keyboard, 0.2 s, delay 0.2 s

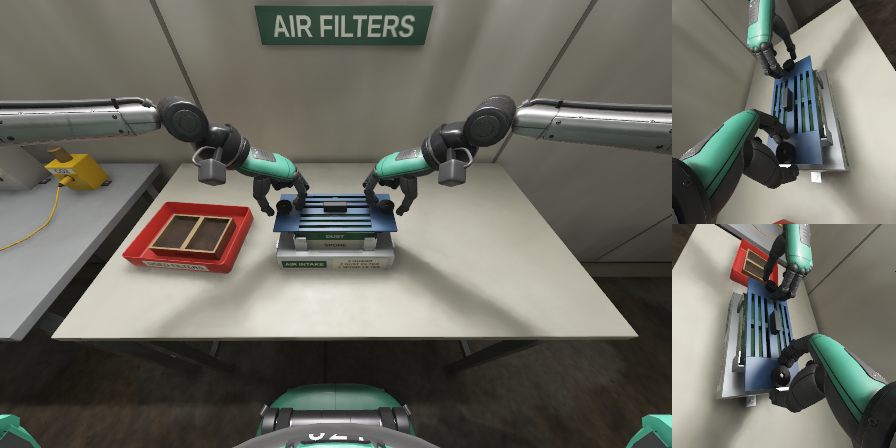R 107 332 335, 1 100 0, -87 1 49, 42, tips 15 18 124, 24 75 125, 6 75 126, -10 40 66, -21 39 60. L -108 334 332, -1 100 -1, -91 -2 -42, 42, tips 15 -18 124, 24 -75 125, 6 -75 125, -10 -40 66, -21 -39 59. Base. Head 0 41. Camera 1275, 0 76 65, 100 0 0

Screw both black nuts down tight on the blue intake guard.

R> d1 q18 x1 L> d1 w1 q18
